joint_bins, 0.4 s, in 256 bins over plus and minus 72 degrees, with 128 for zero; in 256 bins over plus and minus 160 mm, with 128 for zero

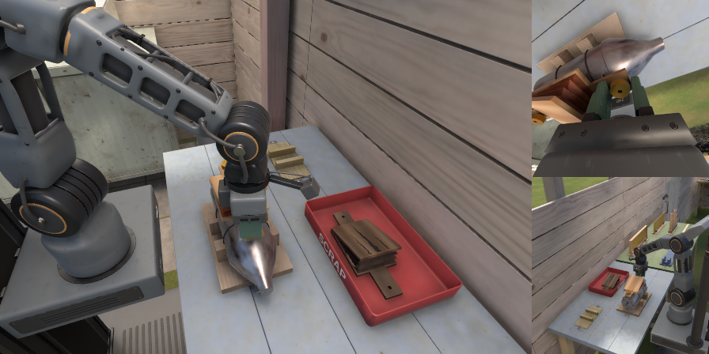R joints 25 2 122 0 56 171, 373 -144 160, 0 0 -100, -27 -96 0, 33. Torso joints 429. Camera 290 -488 564, 24 73 -64, 95 -32 -1

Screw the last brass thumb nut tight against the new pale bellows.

128 126 126 128 131 128 90 128
